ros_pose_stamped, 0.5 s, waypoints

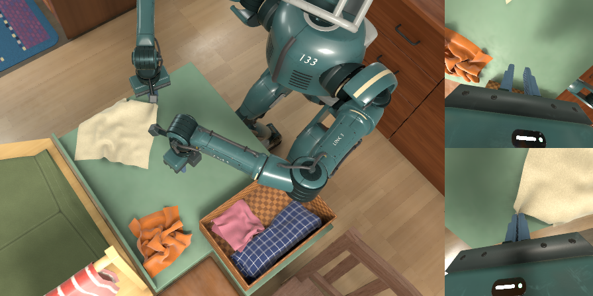R 437 -231 37, 0 0 -100, 98 -20 0, 2. L 502 43 116, -1 0 -100, -98 -21 1, 20. Base. Camera 734 437 1212, -28 -31 -91, -79 61 4
right_pose: {position: {x: 0.4374, y: -0.2312, z: 0.0367}, orientation: {x: 0.774, y: 0.633, z: 0.000, w: 0.001}}
right_gripper: {position: 0.0016}
left_pose: {position: {x: 0.5016, y: 0.0434, z: 0.1162}, orientation: {x: 0.779, y: -0.627, z: -0.003, w: 0.003}}
left_gripper: {position: 0.0205}
base: {forward: 0.0000, left: 0.0000, turn_left: 0.000}

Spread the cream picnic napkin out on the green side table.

right_pose: {position: {x: 0.4374, y: -0.2312, z: 0.0347}, orientation: {x: 0.806, y: 0.591, z: 0.000, w: 0.001}}
right_gripper: {position: 0.0000}
left_pose: {position: {x: 0.5269, y: 0.0052, z: 0.0966}, orientation: {x: 0.682, y: -0.731, z: 0.000, w: 0.005}}
left_gripper: {position: 0.0121}
